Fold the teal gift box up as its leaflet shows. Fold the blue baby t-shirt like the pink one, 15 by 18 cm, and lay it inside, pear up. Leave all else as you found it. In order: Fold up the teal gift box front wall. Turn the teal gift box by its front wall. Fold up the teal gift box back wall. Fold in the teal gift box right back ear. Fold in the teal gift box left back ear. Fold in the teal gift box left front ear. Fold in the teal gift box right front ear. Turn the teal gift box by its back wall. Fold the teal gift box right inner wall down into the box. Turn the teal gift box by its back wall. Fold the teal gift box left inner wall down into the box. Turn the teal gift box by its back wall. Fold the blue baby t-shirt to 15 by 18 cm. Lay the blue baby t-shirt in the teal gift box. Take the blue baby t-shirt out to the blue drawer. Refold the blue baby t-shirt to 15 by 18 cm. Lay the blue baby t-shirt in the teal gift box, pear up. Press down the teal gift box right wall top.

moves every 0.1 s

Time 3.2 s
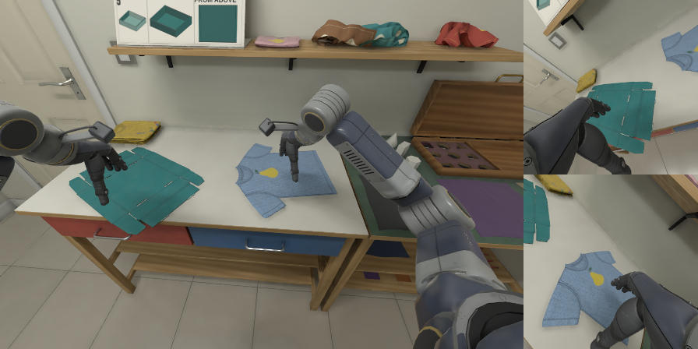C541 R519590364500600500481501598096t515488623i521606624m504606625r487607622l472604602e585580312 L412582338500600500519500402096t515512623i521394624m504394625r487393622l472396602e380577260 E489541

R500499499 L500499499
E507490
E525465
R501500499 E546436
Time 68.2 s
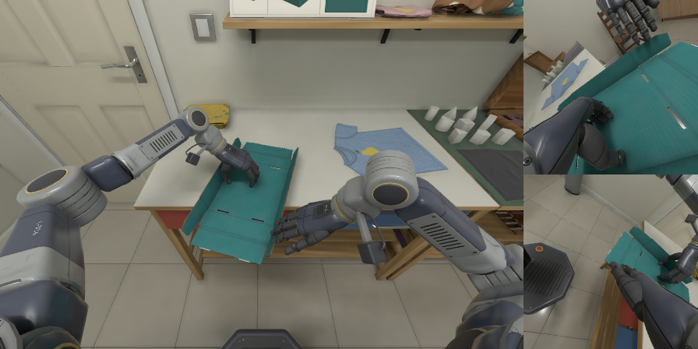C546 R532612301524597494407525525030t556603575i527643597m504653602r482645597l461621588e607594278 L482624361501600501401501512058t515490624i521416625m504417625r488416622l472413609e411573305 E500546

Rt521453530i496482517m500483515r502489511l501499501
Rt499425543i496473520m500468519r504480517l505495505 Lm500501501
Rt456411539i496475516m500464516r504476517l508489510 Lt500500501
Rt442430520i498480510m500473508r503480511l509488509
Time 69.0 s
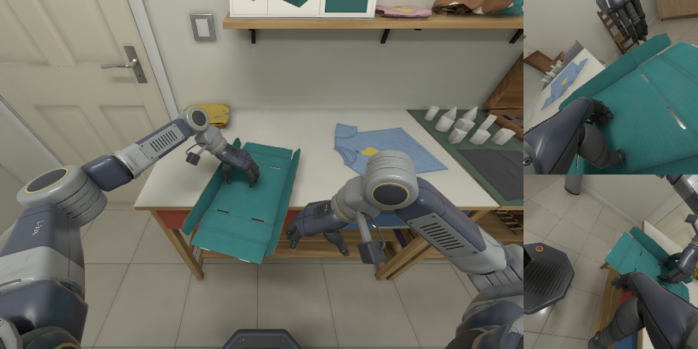C546 R532612301524597494407525525096t518489623i521606624m504606626r488607621l472602603e607594278 L482624361500600501401500512058t515490625i521416625m504417625r488416622l472413609e411573305 E500546

Lt501501499
Lm499499500
Rt499499500
hold
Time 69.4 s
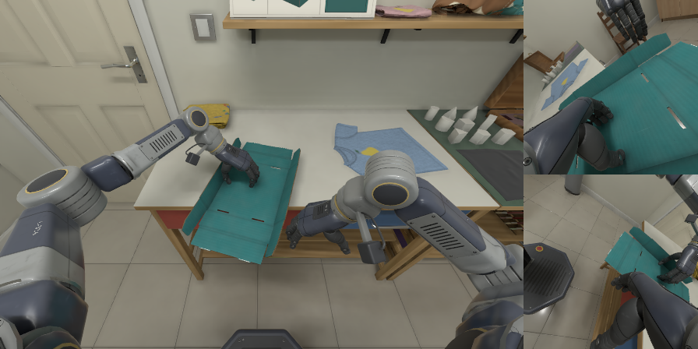C546 R532612301524597494407525525096t515487623i521606624m504606626r488607622l472602603e607594278 L482624361501600501401501513059t515490624i521415625m504417625r488416622l472413609e411573305 E500546

Lt501501500m500499501
Lm500498501
Lt501502500
L498508499t501502501
L498509499
L498510499
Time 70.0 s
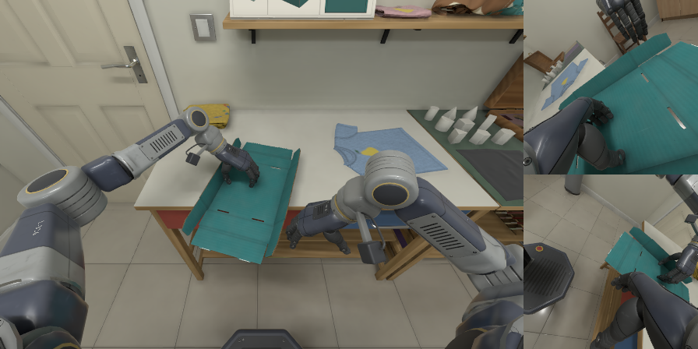C546 R532612301524597494407525525096t515487623i521606624m504606626r488607622l472602603e607594278 L482624361500600501401500512059t515490624i521416625m504417625r488416622l472413609e411573305 E500546

Lm499497501
Lt501502500
hold
Lt501503500
R501502508500500501500 Li500500501m500496502
R504504518501500503500
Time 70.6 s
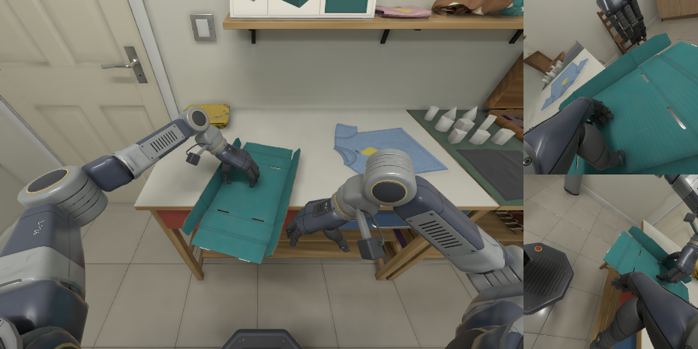C546 R533613303523597494406524525096t515487623i521606624m504606626r488607622l472602603e607595278 L482624361501600501401500513059t515490624i521416626m504417625r488416622l472413609e412573305 E500546

R505506525501500505500
R506507528502500507500 Lm499495501
R507508529502500507500
R507508530502501506500 Lm499494501
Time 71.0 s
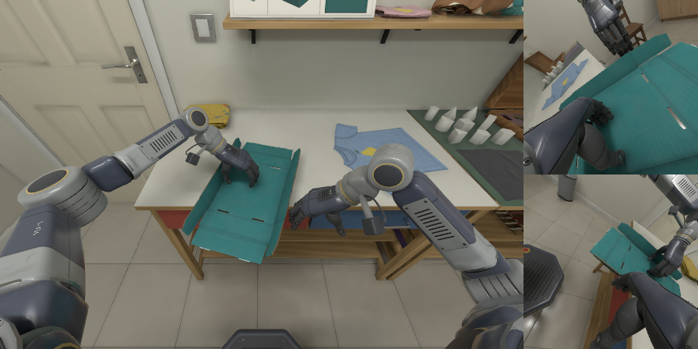C546 R535616316513599496405514526096t515487623i521606624m504606626r488607622l472602603e607599274 L482624361501600501401501512058t515490624i521416626m504417626r488416622l472413609e412573305 E500546

R506508530502501506500
R506508529502500507500e498505498 Li501500500
R506508528502500506500e499503499
R505507525502500505500 Lm500494501
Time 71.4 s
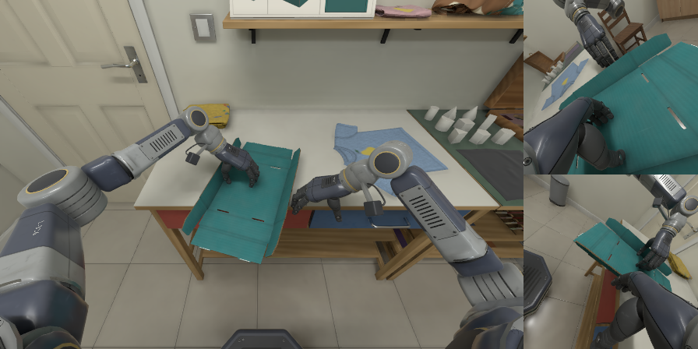C546 R537620328504600498404504527096t515487623i521606624m504606626r488607622l472602603e606601273 L482624361501600501401501512059t515490624i521416626m504417625r488416622l472413609e412573305 E500546

R500503517502500504500 Lt501504501
R494500508 Li500499499m500494500
R490497504
R489496503
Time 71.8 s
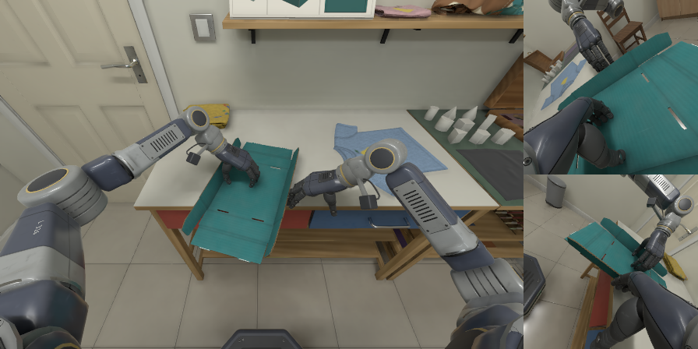C546 R535620332501600500404501527096t515487623i521606624m504606626r488607622l472602603e604602275 L482624361500600501401499512060t515490625i521416625m504415625r488416622l472413609e411573305 E500546

R488496503m499501499
R488496503
R487495503 Lt500504499m500496501
R487495503
